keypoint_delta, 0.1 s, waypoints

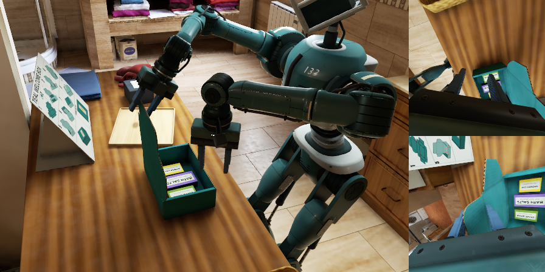R -173 519 915, -52 83 -20, 78 55 30, 43. L 39 550 698, -1 100 0, -99 0 17, 50. Base. Camera 778, 1 55 83, 100 -3 0

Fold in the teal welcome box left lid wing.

R523515510499492500449468480 L500500501 B500500500
